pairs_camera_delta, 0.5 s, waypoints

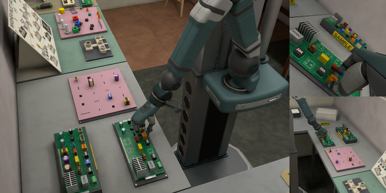R -5 139 1152, 2 78 63, -94 23 -25, 4, tips 16 32 124, 16 56 126, 7 45 63. Base. Camera 909, 0 -74 -67

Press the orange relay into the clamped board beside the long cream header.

position x=+2 y=+8 z=+8 rotation rx=+0.0 ry=+0.1 rz=-0.2 grip=-4 thumb thumb_x=+3 thumb_y=+29 thumb_z=-12 index index_x=+6 index_y=-30 index_z=-16 middle middle_x=+0 middle_y=+0 middle_z=+0 | base forward=+0 left=+0 turn_left=+0.0
